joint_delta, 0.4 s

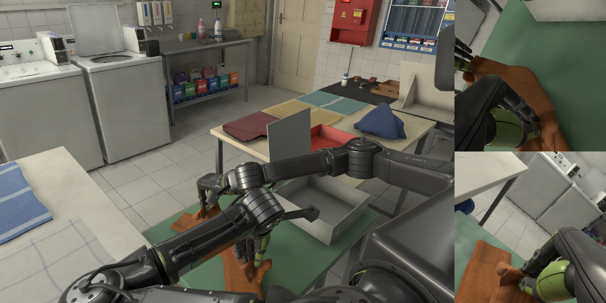R joints 78 4 -90 77 -150 64 -109, 593 113 897, 25 6 -97, 93 26 25, 0, tips 15 36 125, 21 50 125, 5 50 125, -13 47 121, -27 49 109. L joints 72 45 -79 136 55 -86 63, 350 100 901, -16 7 -99, -89 42 17, 0, tips 14 -39 126, 18 -52 126, 4 -51 126, -12 -47 122, -27 -49 110. Torso joints 388. Base. Camera -39 409 1468, 75 -44 -49, -51 -86 0

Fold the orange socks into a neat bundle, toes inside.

R473448482433470475519501t502525490i498486494m500495497r500500500l500500500 L454564481504453557462500t504475489i501515494m501507497r500500500l499499500 B500500500
